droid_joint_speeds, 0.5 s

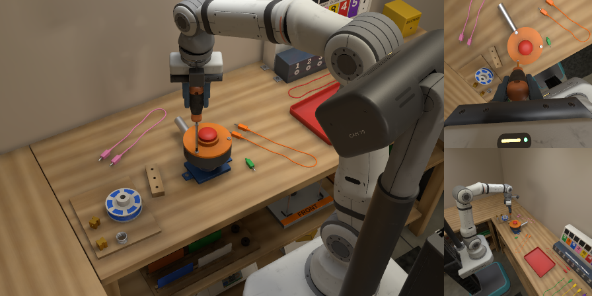R joints -16 6 104 0 70 -135, 484 120 1121, 1 0 -100, -48 -88 0, 31. Torso joints 469. Base. Camera -334 593 1920, 59 -39 -71, -53 -84 2

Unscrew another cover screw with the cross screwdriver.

[0.00, -0.02, -0.02, -0.01, 0.04, 0.99, 0.80, 0.000, 0.000, 0.000, 0.000]
